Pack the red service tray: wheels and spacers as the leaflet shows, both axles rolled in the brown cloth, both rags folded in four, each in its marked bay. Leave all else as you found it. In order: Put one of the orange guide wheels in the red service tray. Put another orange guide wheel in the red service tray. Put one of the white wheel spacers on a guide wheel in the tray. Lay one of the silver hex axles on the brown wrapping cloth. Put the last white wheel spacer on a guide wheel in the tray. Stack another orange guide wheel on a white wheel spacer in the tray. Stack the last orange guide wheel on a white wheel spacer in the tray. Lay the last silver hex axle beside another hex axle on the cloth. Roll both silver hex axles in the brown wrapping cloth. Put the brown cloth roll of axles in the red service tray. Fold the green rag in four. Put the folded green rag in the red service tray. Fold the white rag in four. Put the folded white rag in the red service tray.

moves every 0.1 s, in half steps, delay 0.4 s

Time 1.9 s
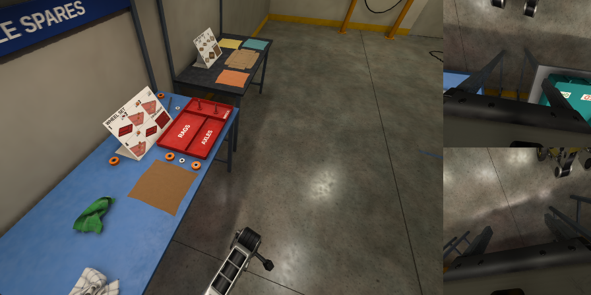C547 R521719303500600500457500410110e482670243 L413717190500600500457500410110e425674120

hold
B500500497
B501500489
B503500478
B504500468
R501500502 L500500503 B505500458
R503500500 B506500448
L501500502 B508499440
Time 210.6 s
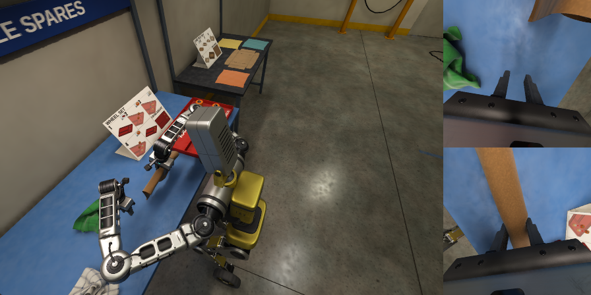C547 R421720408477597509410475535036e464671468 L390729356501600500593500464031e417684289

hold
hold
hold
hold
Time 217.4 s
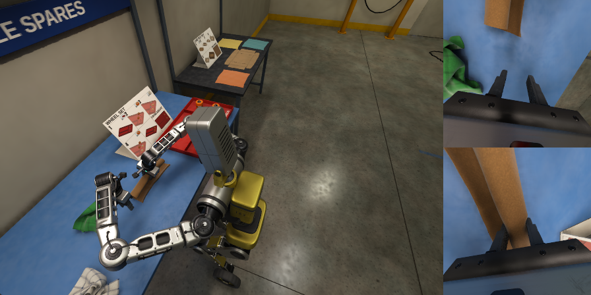C547 R392748418467593513413464534035e458687465 L388728362509600497593491464042e413683299

R506488498510500523500 L494498515499500496500
R506488498510500525500 L497498515498500497500
R506490498510500525500 L497496515496500495500
R506490498510500523500 L494496515498500494500
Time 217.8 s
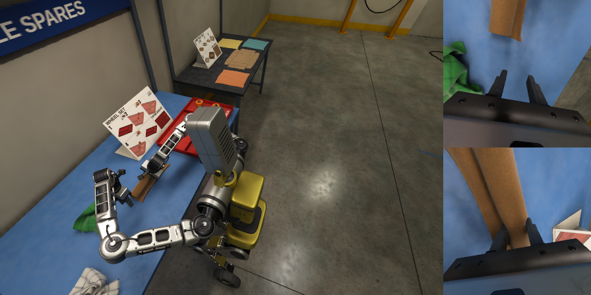C547 R394746418451585519421447531035e459685467 L387727366513599495592486464042e411682304

R506490498510500523500 L494498515498500494500
R508490497510500523500 L495498514
R508492497510500523500 L497498515499500496500
R506492495508500524500 L495498516498500494500
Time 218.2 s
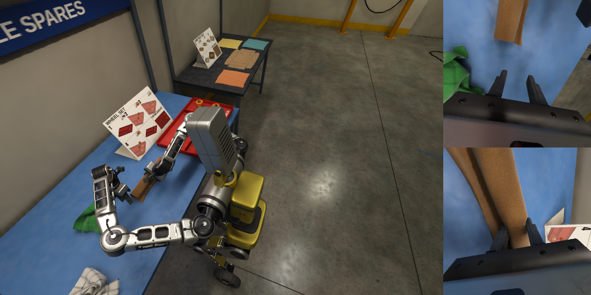C547 R395744418436573525432432527035e459684467 L385727369517598493592482464042e410682309

R506492498507500520500 L496498511
R504494499505500514500 L498498507499500498500e499488516
R503494498
L500498503
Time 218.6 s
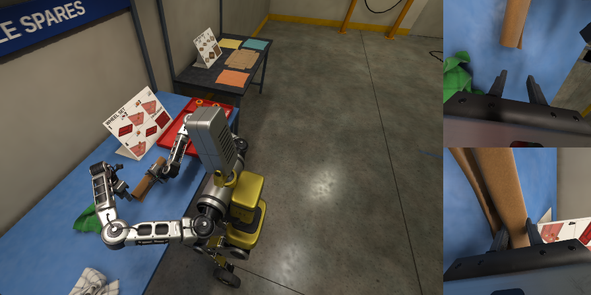C547 R396743417425559530445419521035e458685465 L384726372521598492591478465042e409682314

R500496500501500502500
hold
hold
hold
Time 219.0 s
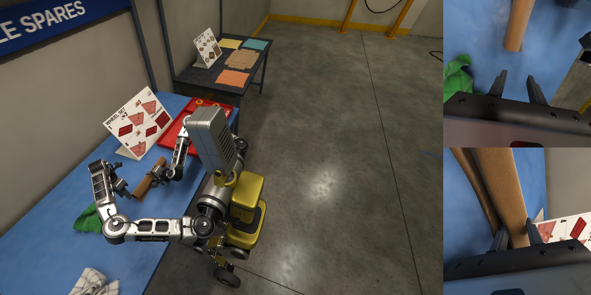C547 R397743417419550531453414519035e457686463 L383726374523597491590476465042e409680318

L502502509499500496500
L501506522495500491500
L504512535495502486500e498500557
L504514545493502485500e502500572
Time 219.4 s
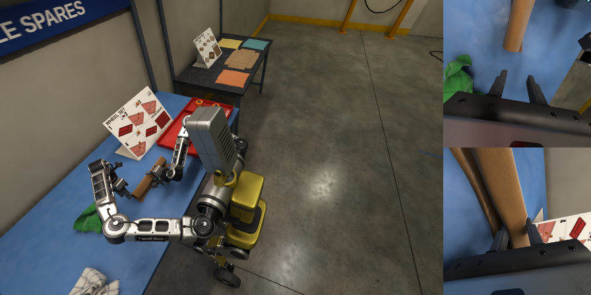C547 R397743417419550532453413518035e457686463 L383726374523597491590476465042e409680318

L504510548493500485500e506506576
L504512548493500485500
L503514546494500482500
L505516546494500482500e528516602
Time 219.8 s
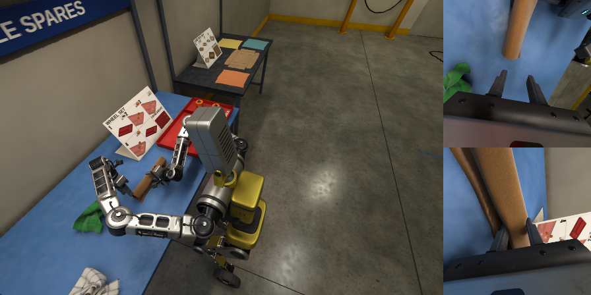C547 R397743417419550532453413518035e457686463 L384728379529595489588469465042e408681325

L513518543496500488500e530504591
L514516537498500494500e532506568
L514514527
L513512517
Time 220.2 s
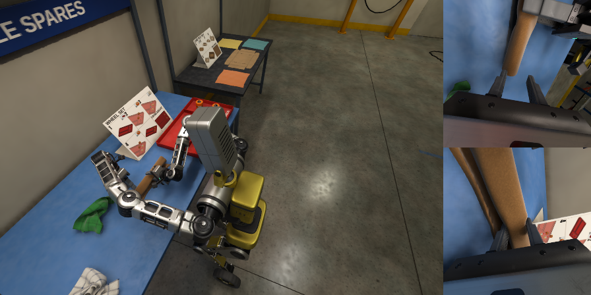C547 R396743417419550532453413518035e457686463 L384731390543589483583454467042e410684344

hold
hold
hold
hold
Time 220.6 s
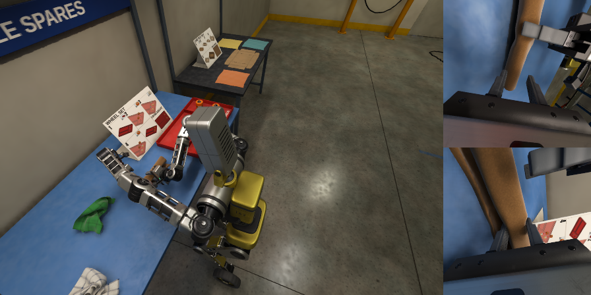C547 R397743417419550532453413518035e457686463 L387734398547587482580450468042e416686360

L501506502
L501512502498500501500
L503520500
L506524498
L508524497
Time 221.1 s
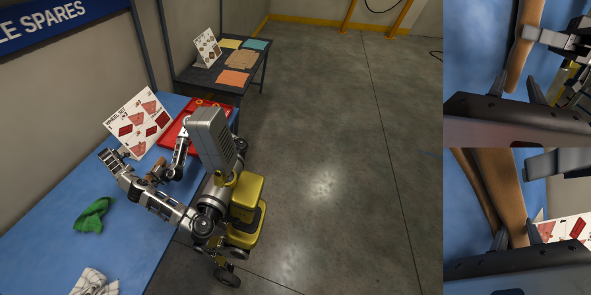C547 R397743417419550532453413518035e457686463 L388735398547587482580450468042e416686359

L511520494
L514520495
L514520495501498502500
L512516496
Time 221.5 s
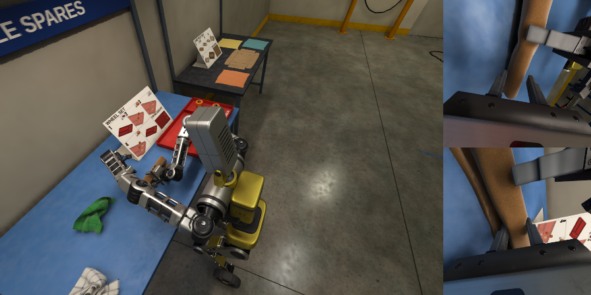C547 R397743417419550532453413518035e457686463 L389740398546587481581450468042e415687358

L508510497500500500500
hold
L502502499
hold
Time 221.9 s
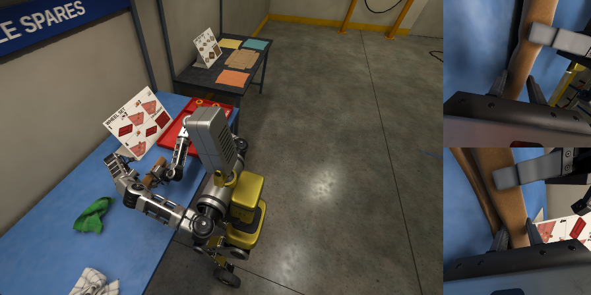C547 R397743417419550532453413518035e457686463 L391744397546587482581451469042e413686353

hold
hold
L500498500500500500460
L503498500500500500460
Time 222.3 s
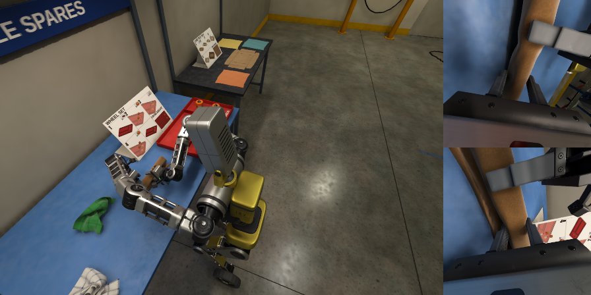C547 R397743417419550532453413518035e457686463 L392745397546587481581450469042e412685352

L504498499500500500464
R503494498 L503498498
hold
L502498499
hold
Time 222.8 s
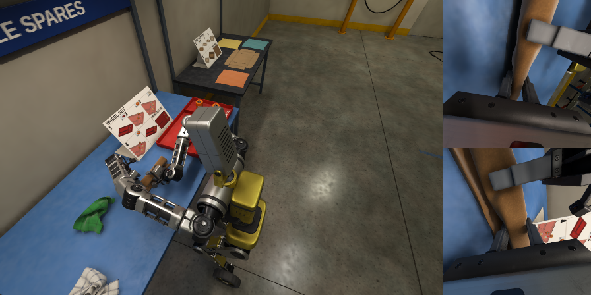C547 R396743417420550531453414518035e457686463 L392745397546587481581450468021e412685352

hold
hold
hold
hold
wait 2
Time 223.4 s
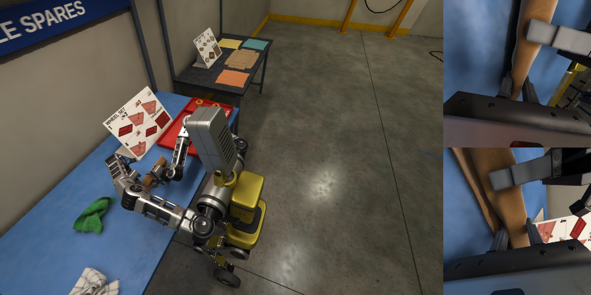C547 R397743417419550531453414518035e457686463 L393745396546587482581451468021e412685351

R500500500 L501502502
R500504500 L501506502
R502506499 L500508500
R502504499 L502506499502500499500
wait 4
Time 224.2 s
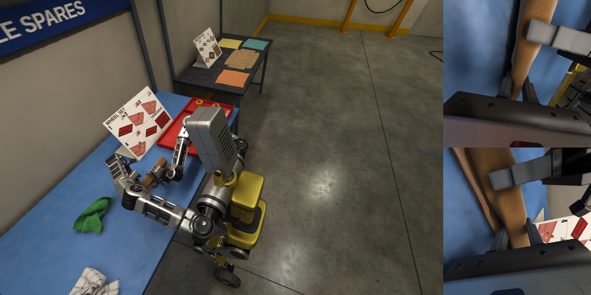C547 R397744417419550531453414519035e457686463 L393746397546587482581451468021e412685351

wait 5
R500500500501500502510
hold
R501498502
hold
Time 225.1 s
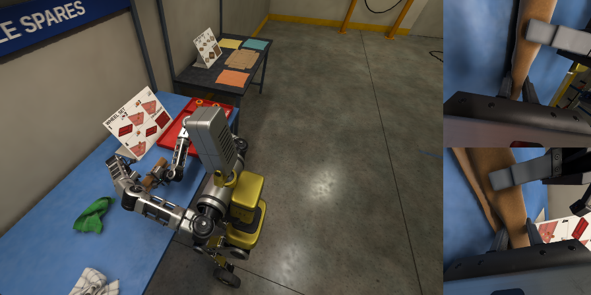C547 R397744417419550531453414518035e457687463 L393747396546587482581451468021e412685351

hold
R500498500 L500500500
L500502500
R502496499
L503504500
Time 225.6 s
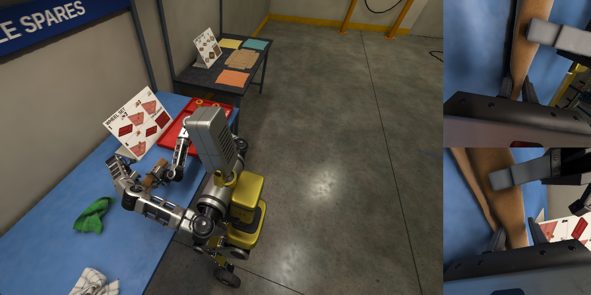C547 R397744417419550531454413518045e457687463 L393747396546587482581450469020e412686351

R500494500
hold
R500494500 L500502500
hold
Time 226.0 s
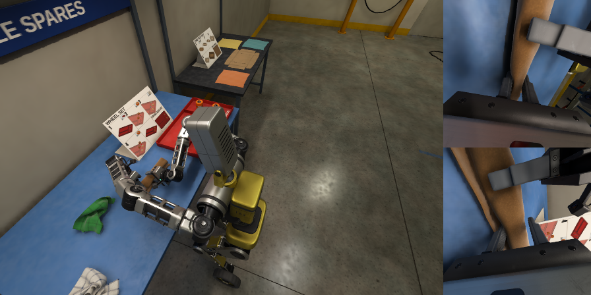C547 R397744417419550532454413518046e457687463 L393747397546587482581450468020e412686351

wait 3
R514486495e501484494
R527476489e502478496
R537470486500500500500
R545472493499502496500
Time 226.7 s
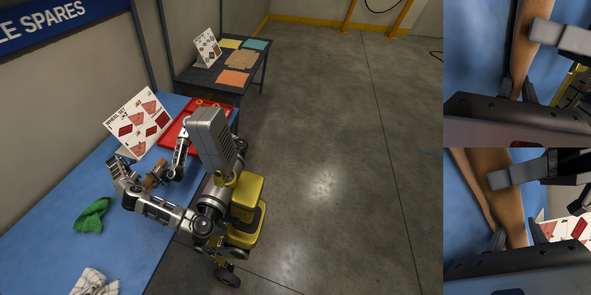C547 R397744417419550532453413518046e457686463 L393747397547587482581450468020e412686351

R545478513493500485500
R538482534490500475500
R534486547488500469500
R532488551488500469500
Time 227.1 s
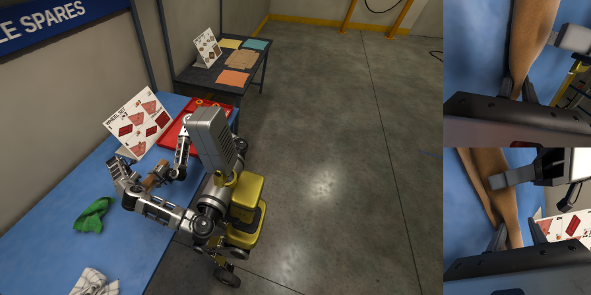C547 R403739415419550532454413518045e457683463 L393748396546587482581450468019e412686351

R531488550487500470500
R528488546487500470500
R519492541488500469500
R510496535488502469500
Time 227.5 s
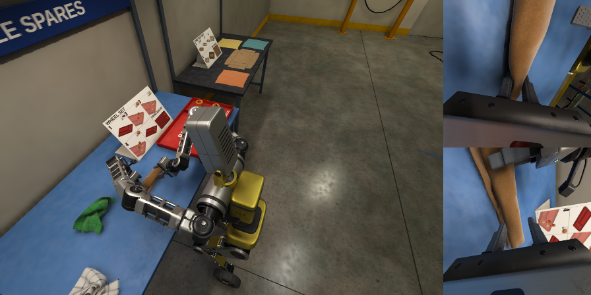C547 R411735422430566528438425524045e465678473 L393748396546587482581450469019e412686351

R507498532488502469500
R508498534488500469500
R508496534487500470500
R508496534487500470500
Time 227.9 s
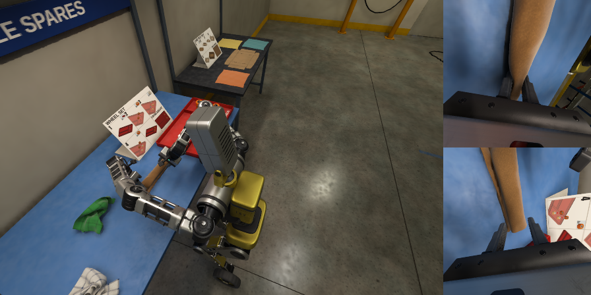C547 R416732432448583521423444530045e476677484 L393748396546587482581450469019e412686351

R507496532488500469500
R509496531490500470500
R508496524490500477500
R505496516493500485500
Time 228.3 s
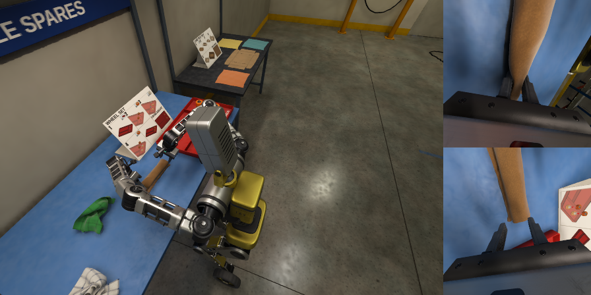C547 R418732439469594512412467535045e481678488 L393748396546587482581450469019e412686351

R502498509497500492500
hold
hold
R502500499500500500500
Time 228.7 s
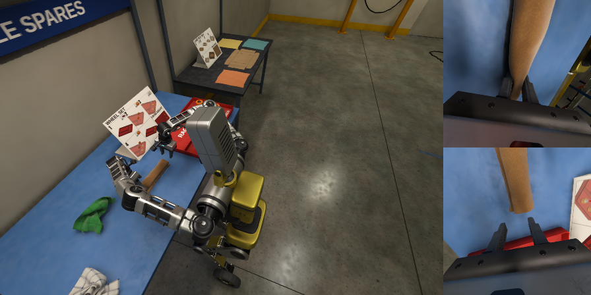C547 R419731445488599504408487537045e482679489 L393748396546587482581450469019e412686351

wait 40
L500500500502500506500
L500500500504500512500
L500500500507500515500
L501500502509500518500
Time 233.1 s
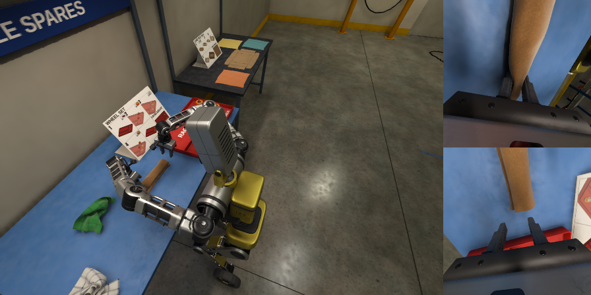C547 R419731446490599503407490537045e482679489 L393748396546587482581450469019e412686351

L501500502510500520500
L500500500509500521500
L500502500509500521500
L500502500509502521500
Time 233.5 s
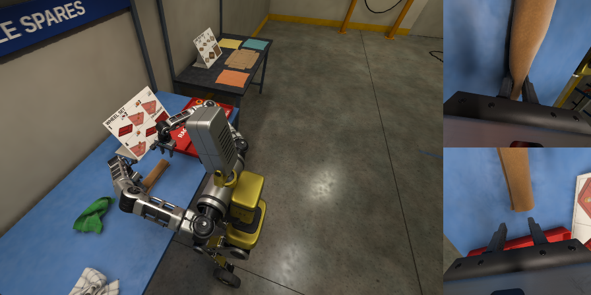C547 R419731446490599503407490537045e482679489 L393748396540590484584457468020e411682347

L500502500507502520500
L500502500507500520500e507472480
L498502501509500521500
L498502501509500521500
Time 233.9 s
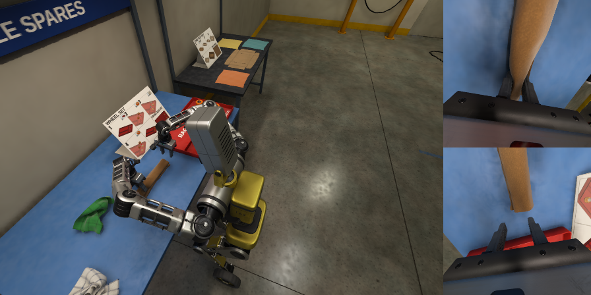C547 R419731446490599503407490537045e482679489 L393749397525596490590474465020e411676340

L500502500510500520500
L500498500509498521500
L500496500507498520500e503490480
L498496501507500520500
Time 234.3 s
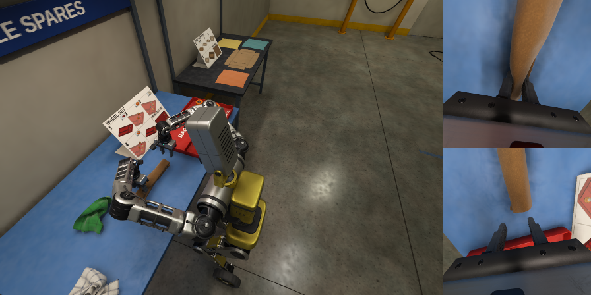C547 R420731446490599503407490537045e482679489 L393749397509600496593490463020e412670335

L498496501509500521500
L500494500509500521500e505488484
L500494500507498520500e500498480
L500494500507498520500
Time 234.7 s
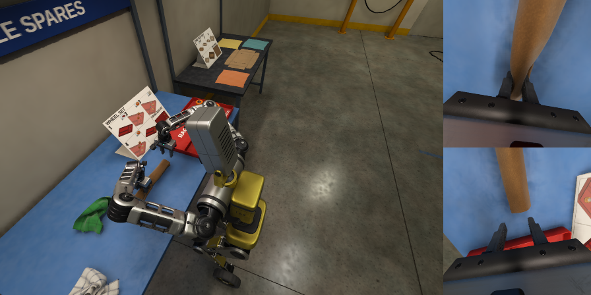C547 R420731446490599503407490537045e482679489 L393749397493600503593507464020e414666331

L500494500509500521500e502494486
L500492500509500521500e499502483
Re500492497 L498494501509498521500e500500490
L498494501509498521500
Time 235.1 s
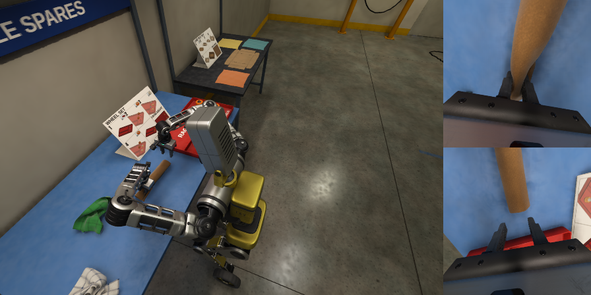C547 R419731446490599503407490537045e482679489 L393749397478597509590524464020e414664327

R500498500 L500492500510500520500e500500490
L500492500510500520500e495512486
L500494500509500521500e494512492
L500494500509500521500
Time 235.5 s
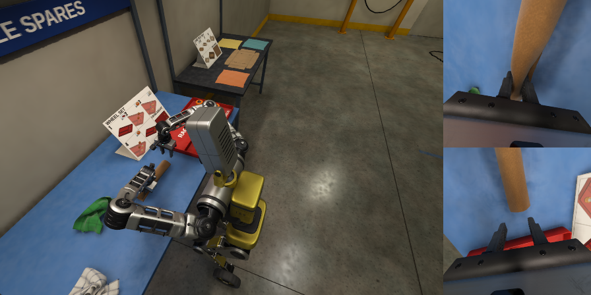C547 R419731446490599503407490537045e482679489 L393748397462592514585540466020e415664325

L500494500509498521500
L498494501509498521500
L498494501509500521500
L500494500509500518500
